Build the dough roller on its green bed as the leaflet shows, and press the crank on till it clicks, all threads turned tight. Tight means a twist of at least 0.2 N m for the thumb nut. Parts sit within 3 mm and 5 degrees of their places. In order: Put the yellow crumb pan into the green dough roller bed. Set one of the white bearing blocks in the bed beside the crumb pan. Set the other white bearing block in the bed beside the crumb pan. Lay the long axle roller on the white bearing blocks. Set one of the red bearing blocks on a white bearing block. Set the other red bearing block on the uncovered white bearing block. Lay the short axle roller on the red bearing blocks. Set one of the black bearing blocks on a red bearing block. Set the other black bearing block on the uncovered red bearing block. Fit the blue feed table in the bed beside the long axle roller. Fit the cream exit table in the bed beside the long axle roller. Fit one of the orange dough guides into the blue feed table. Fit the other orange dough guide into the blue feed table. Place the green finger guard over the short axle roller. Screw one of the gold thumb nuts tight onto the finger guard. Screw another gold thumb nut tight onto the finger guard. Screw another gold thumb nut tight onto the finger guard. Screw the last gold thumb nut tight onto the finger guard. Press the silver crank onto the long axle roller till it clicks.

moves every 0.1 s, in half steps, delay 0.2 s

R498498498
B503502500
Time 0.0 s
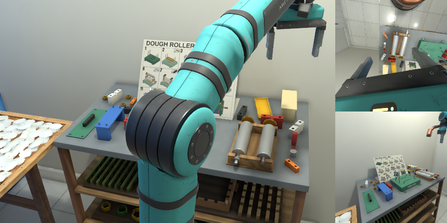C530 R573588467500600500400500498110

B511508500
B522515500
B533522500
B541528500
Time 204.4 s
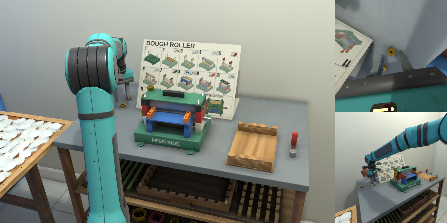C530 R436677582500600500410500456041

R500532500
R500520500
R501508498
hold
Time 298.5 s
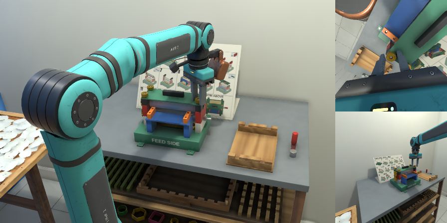C530 R514643510500600499431501573033

R499498498500378500500
R499498498500378500500
R500498498500378500500
R498496498500380500500
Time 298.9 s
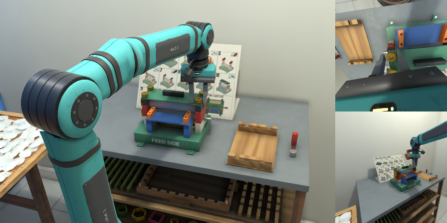C530 R514643510501600499400500492033

R498498498500414500500
R499498497502458501481
R498498499502520501500
R498498499500570500500
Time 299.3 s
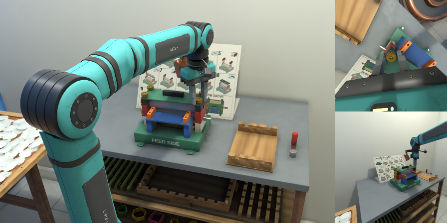C530 R514643510501600500415501447025

R498498499500600500500
R498498499500610500500
R498498498500612500500
R500498498500612500500
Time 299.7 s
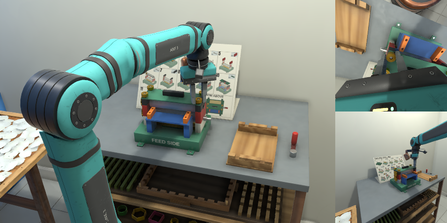C530 R513643510500600500400500507025

R500498498500612500500
R499498498500610500500
R499498498500610500500
R499498498500610500500
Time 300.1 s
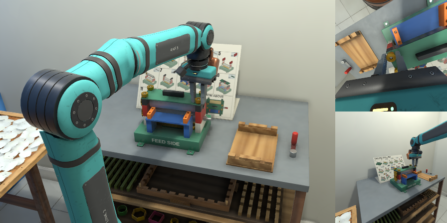C530 R513643510500600499424501564025

R500498497500612500500
R501498498500612500500
R501498498500610500500
R500498498500610500500
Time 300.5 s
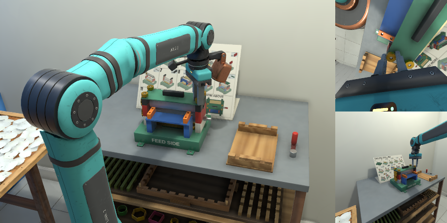C530 R513643510499600499494501600025

R500498498500610500500
R500498498500608500500
R499498498500580500500
hold
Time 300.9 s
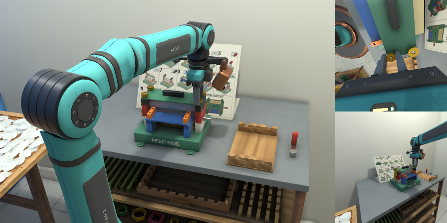C530 R514643510499600500553501585024

R499498498500512500500
hold
hold
R499498499500530500500
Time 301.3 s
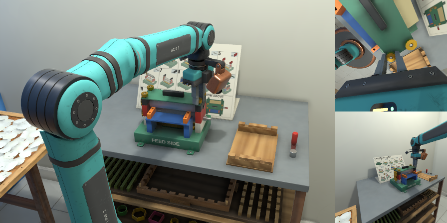C530 R514643510499600500567501574023

R499498499500554500500
R499498499500548500500
R498498499500526500500
R500498497500490500500
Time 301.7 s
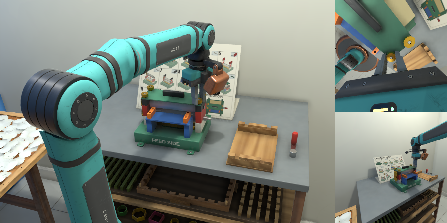C530 R513643510499600500582501558023

hold
hold
R498498499
hold
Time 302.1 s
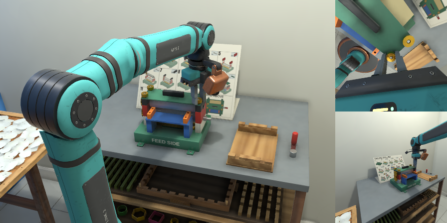C530 R514643510499600500580501560023

R498498499500498500510
R498498499500498500509
hold
hold
R500492497
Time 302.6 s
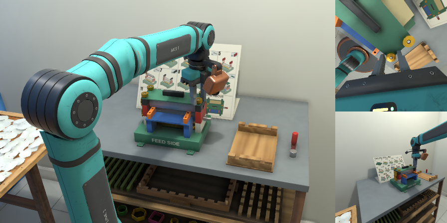C530 R514644510499600500579501561032

R500478497
R505458494500496500500
R521438483497484498500
R543432468497470495500
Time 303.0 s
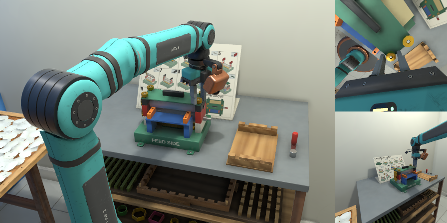C530 R514641510499600500579501561032

R567448451494456492500
R581472442493446490506
R589492443492440488500
R589504445492436486500
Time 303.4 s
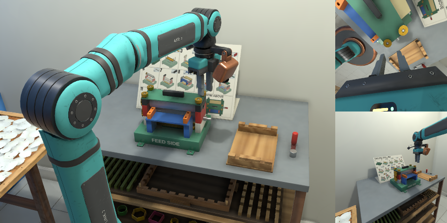C530 R523631504503600497564500576034

R587512446493432485500
R583516447494432483500
R580520451498430482500
R578522454500430482500
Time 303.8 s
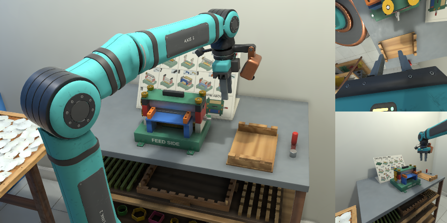C530 R539632494512599496528501596038

R576526457502430482500
R576528460502430482500
R575532462504430482500
R575534462506430485500
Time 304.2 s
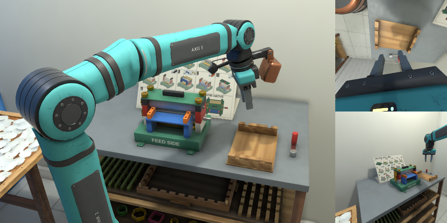C530 R554637486522597504483500599038

R572538464507430486500
R572542467510432485500
R571548467511434486500
R571554470512436489500
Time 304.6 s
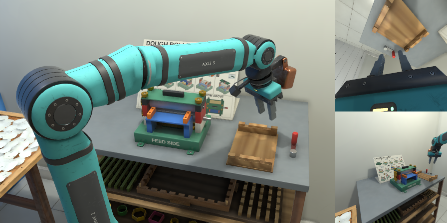C530 R568644479526595519441500581038

R571562475511440492500
R561566484509446492500
R549566494508456495500
R531556503507468496500
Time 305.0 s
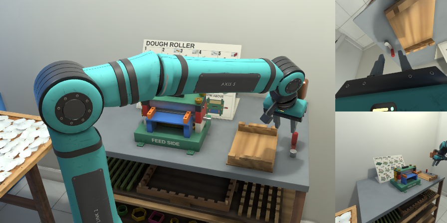C530 R582655474521591536414500551038

R518542510504482498500
R507526508
R501510504
R500502500
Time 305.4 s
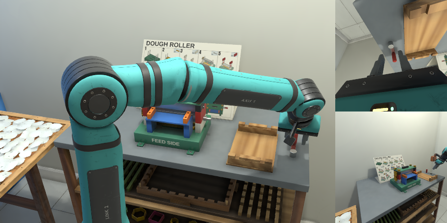C530 R588665475515589542406500534038

hold
hold
R499508504502500499500
R502522510
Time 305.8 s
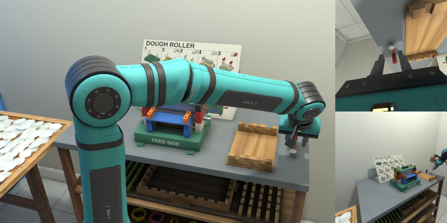C530 R588666476515589542406500534038

R506544521
R510558526
R508560529
R509552524
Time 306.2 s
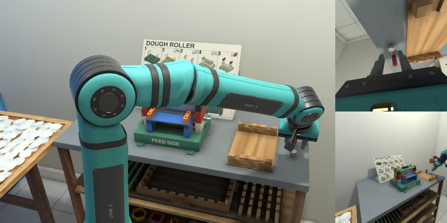C530 R590675480515589543406500534038

R504536518
R502522510
R499510504
hold
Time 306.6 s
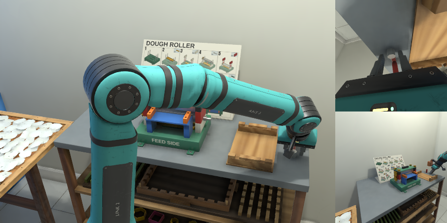C530 R591682483515589543406500534038

hold
R499496498502500499472
hold
hold
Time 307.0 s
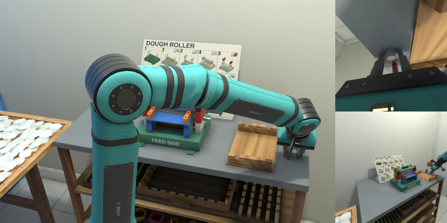C530 R591682484515589543406500534035

hold
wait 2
R497480497
R495460498496504501500
R487438498483518506500
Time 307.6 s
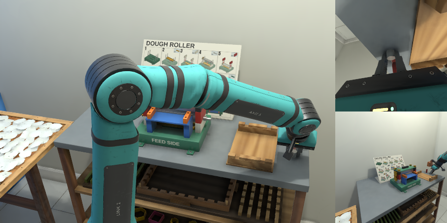C530 R591682484515589543406500534021

R475426501469532514500
R458424504459546521500
R445432506456554528500
R435444512454558536500
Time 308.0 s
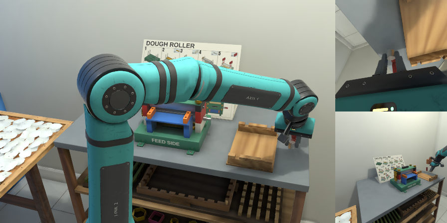C530 R587670484514596525413500550021

R431454517456558541500
R427462523458560547500
R423468526462560552500
R421476529467560555500
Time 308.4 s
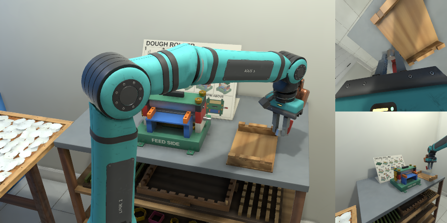C530 R575661487494600495438500579021

R421484535474560559500
R419492540480560562500
R419496544486560563500
R419504546492560564500
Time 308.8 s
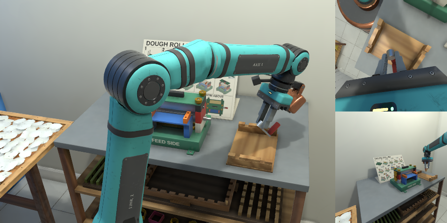C530 R559658494451586489478500597021

R420510549499560563500
R420518552503558560500
R421522551507554556500
R423522547509542543500
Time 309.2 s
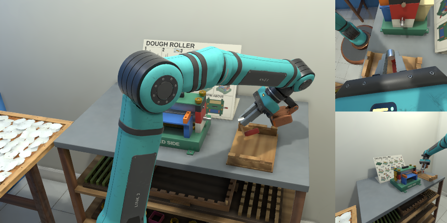C530 R544661504421561512515501599021

R426518541510530529500
R439510528506518515500
R455504518
R477500508
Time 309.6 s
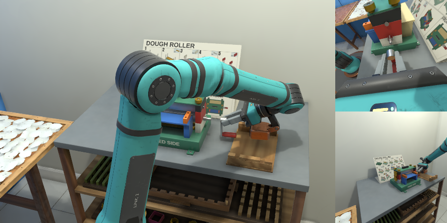C530 R532664510416546527531501595021

hold
hold
hold
R496496499502500499500
R492498501
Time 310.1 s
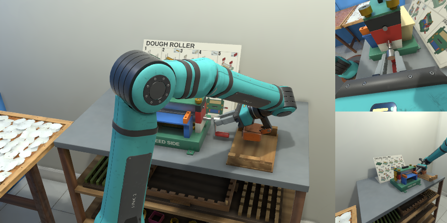C530 R530665512416545529533501595021

R490500501502500499500
R488500502
R488498502
R488496502
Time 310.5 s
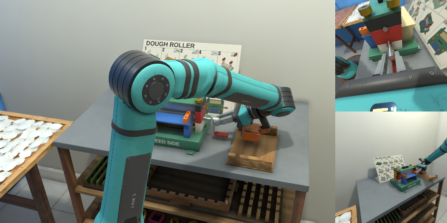C530 R528665512416545529533500595021

R488496502
R488496502
R487496500
R487496500
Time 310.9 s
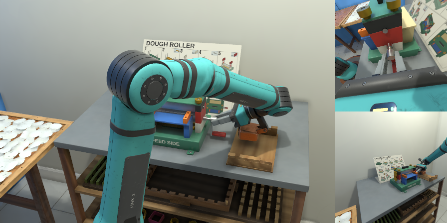C530 R526665513416545529533500595021

R492496501
hold
R497498499
hold
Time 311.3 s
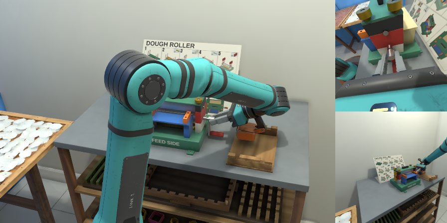C530 R525665513416545529533500595021

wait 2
R496496499
R492496501
R490496501
R490498501
R490498501
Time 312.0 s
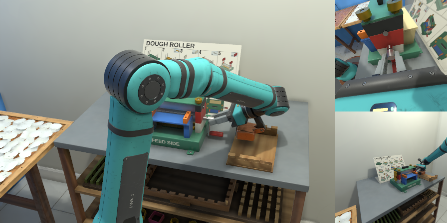C530 R524665514416545529533500595021

R490498501
hold
R492498501
hold
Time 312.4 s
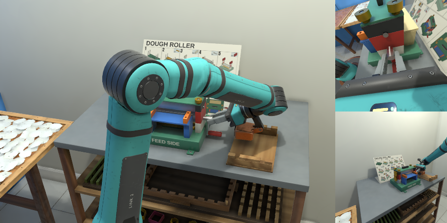C530 R523665514416546529533500594021

hold
R499498498
R505498496
hold
R505498496
hold
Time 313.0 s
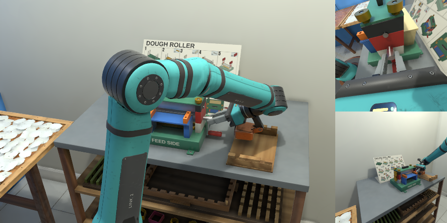C530 R523665514416546529533500595021

hold
hold
R497498499
R496498499502500499510
R496498499502500499508
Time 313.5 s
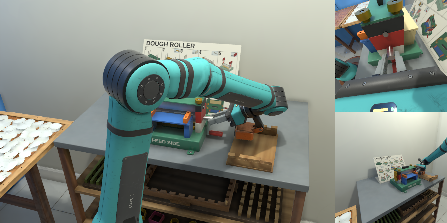C530 R524665514416545529533500595021

R497496497499500498500
R510492492497500492500
R526486489494500483500
R552472480489500468500
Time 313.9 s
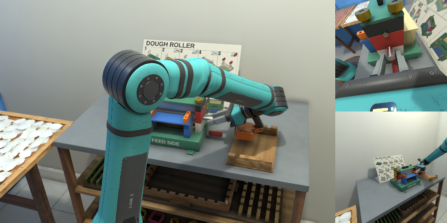C530 R524664514417547529533499595029

R569456474485500457500
R567432473488500466500
R552418480494500483525
R533428486
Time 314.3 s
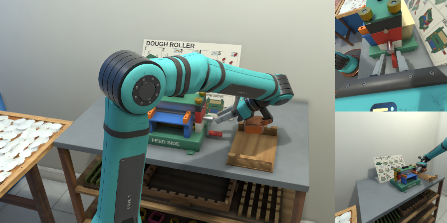C530 R534659510427564525532499595029

R518450492
R507472496
hold
hold
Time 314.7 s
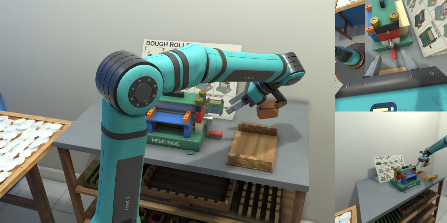C530 R540648508430567524532500595054

hold
hold
hold
hold
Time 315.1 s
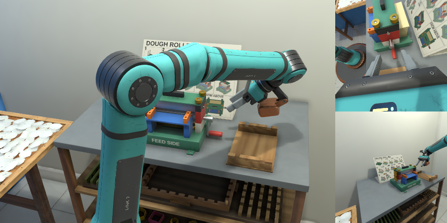C530 R540647508430567524532500595054

hold
hold
hold
hold
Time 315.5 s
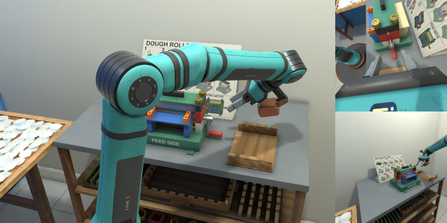C530 R540647508430567524532500595054

hold
hold
hold
hold
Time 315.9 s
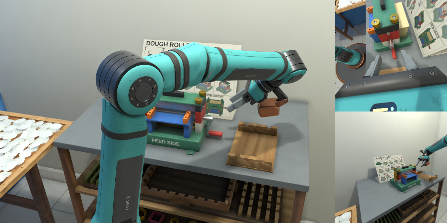C530 R540647508430567524532500595054

done
